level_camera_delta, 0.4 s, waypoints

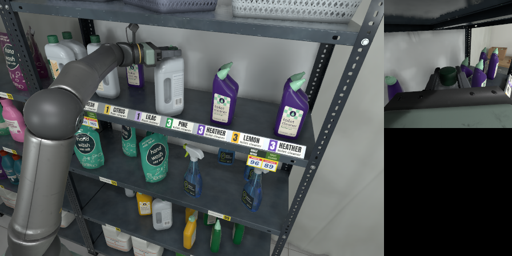R -51 227 851, 91 2 42, 42 0 -91, 34. Base. Camera 1240, 2 54 84, 100 -3 0

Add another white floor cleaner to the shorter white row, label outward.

R500488500500500500490 B500500500
